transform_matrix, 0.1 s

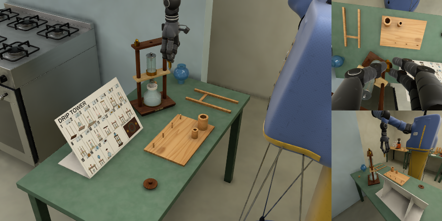R 700 -194 380, 0 0 -100, 1 100 0, 7, tips 0 -11 176, 15 23 178, -15 14 176. Base. Camera 11 1191 1136, 38 -73 -57, -89 -46 0
matrix: -1.000 0.007 -0.005 0.700 0.006 1.000 0.002 -0.194 0.005 0.002 -1.000 0.380; gripper: 0.007; thumb: 0.000 -0.011 0.176; index: 0.015 0.023 0.178; middle: -0.015 0.014 0.176
base: 0.000 0.000 0.000

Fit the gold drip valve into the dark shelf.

matrix: -0.994 -0.107 -0.002 0.736 -0.107 0.994 -0.005 -0.212 0.002 -0.005 -1.000 0.418; gripper: 0.000; thumb: 0.000 -0.003 0.173; middle: -0.015 0.006 0.173
